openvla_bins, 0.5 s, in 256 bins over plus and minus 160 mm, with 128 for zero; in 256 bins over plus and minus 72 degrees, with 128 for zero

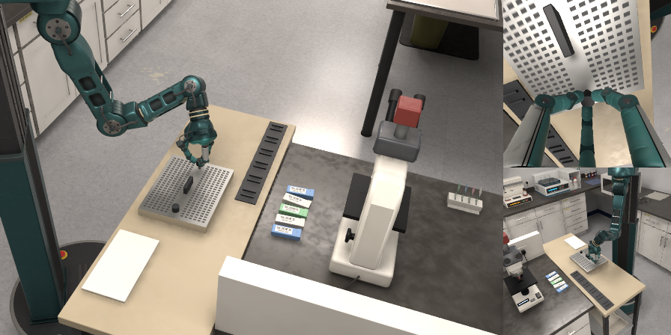R -164 -24 1782, -8 74 66, -40 -63 66, 15, tips 0 -15 151, 14 8 152, -15 8 151. Base. Camera 2136, 8 -74 -66

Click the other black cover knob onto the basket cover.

128 136 134 128 128 128 1 128 128 128 128 128 128 129 129 129 128 128 128
